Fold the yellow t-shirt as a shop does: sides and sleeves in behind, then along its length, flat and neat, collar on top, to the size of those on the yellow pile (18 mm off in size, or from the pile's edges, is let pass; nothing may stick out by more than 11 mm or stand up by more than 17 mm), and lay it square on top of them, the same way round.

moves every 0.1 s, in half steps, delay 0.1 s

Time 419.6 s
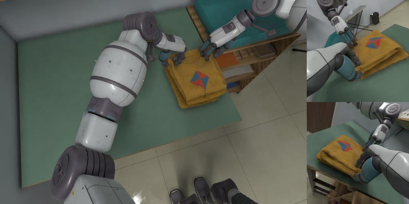C568 R565661374492600498404491472023t521536653i530580655m506580654e683580327 L518661364502600501406502465023t521464653i530421655m506420654e458617253

R505500502t500503500i500498500 L495500498
R506500503t500506499i500496499m500498499 L493500499
R508500502t500506499 L492500498
R508500502m500498500 L492500498
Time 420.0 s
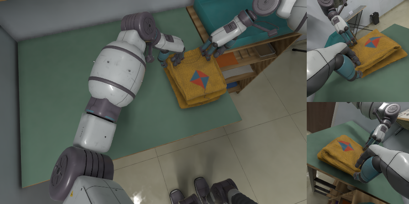C568 R566661374492600498404491472018t522540653i530578654m506579654e684580327 L517661364502600501406502465022t521463653i530420655m506421654e457616252

R509498504t500501500 L492500498
R509498504t500498501i500498500 L491498496i499502499
R508498502i500498500 L491496496i499503499
R505496502t500495501i499500500m500501500 L492494498i499505498
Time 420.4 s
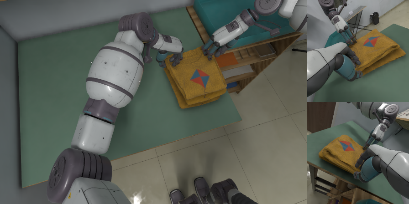C568 R568660375492600498404491472018t521540653i530580655m506578654e685579327 L515661363502600501406503465024t521463653i530417655m506421654e456616251

R506490503 L492490498
R506486503i500498499 L491486496i500506498
R505484502i500495499 L493484495i500507498
R504484503 L493482495i500504499
